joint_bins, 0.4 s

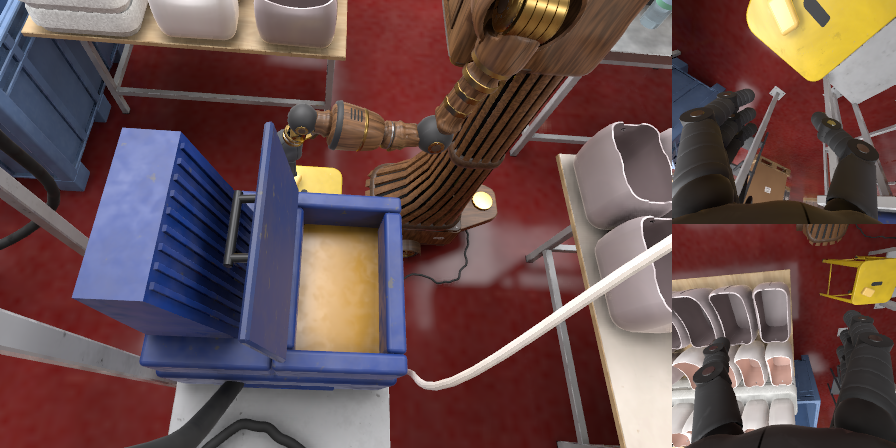R joints -5 144 118 -41 63 108, 435 -370 1369, 0 0 -100, 0 100 0, 126, tips 0 -75 145, 23 74 147, 0 74 147, -23 74 147. L joints 9 7 91 8 -82 -56, 573 281 914, 31 -2 -95, -52 83 -19, 65, tips 0 42 145, 23 -41 147, 0 -41 147, -23 -41 147. Torso joints 939. Camera 457 951 1980, -5 -41 -91, -100 -3 7

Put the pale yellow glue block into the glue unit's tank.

128 128 128 128 128 128 255 128 128 128 128 128 128 128 128 128 128 128 128 148 97 72 96 118 162 133 128 128 128 128 128 128 128 128 128 128 128 128 128
